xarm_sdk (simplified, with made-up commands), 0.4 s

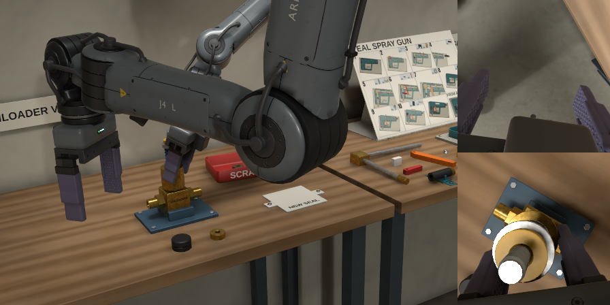R 497 -307 960, 37 -2 -93, -6 -100 0, 50. L 439 90 1072, 0 0 -100, 0 -100 0, 94. Base. Camera -50 794 1421, 34 -88 -33, -94 -34 -5
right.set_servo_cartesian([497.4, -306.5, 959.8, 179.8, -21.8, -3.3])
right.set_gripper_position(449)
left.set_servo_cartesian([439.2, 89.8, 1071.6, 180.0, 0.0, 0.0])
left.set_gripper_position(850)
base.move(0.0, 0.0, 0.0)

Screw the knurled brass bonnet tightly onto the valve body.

right.set_servo_cartesian([501.7, -303.4, 960.3, 179.8, -22.0, -28.9])
right.set_gripper_position(359)
left.set_servo_cartesian([439.8, 90.0, 1071.6, 180.0, 0.0, 0.0])
